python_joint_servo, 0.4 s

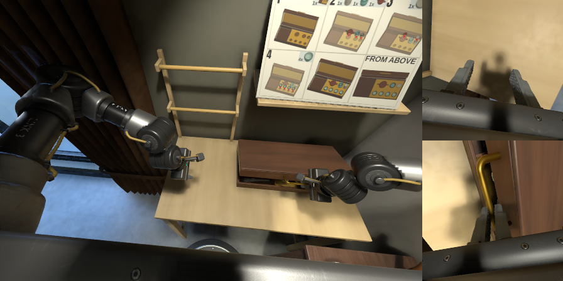R joints 80 62 -119 128 -45 -46 51, 418 -359 137, 41 0 -91, 91 -1 41, 9. L joints 89 23 -119 126 -54 -39 91, 437 116 168, 33 -21 -92, -94 2 -34, 60. Torso joints 889. Base. Head 5 52. Camera 126 5 758, 62 5 -78, 8 -100 0
right.servo_j([1.402, 1.083, -2.070, 2.239, -0.788, -0.808, 0.898])
right.gripper.move(0.009)
left.servo_j([1.553, 0.397, -2.084, 2.198, -0.944, -0.673, 1.587])
left.gripper.move(0.060)
torso.move(0.889)
base.move(0.000, 0.000, 0.000)
head.move(0.079, 0.899)

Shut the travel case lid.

right.servo_j([1.364, 1.083, -2.069, 2.223, -0.736, -0.823, 0.857])
right.gripper.move(0.007)
left.servo_j([1.552, 0.399, -2.084, 2.196, -0.941, -0.672, 1.583])
head.move(0.078, 0.898)
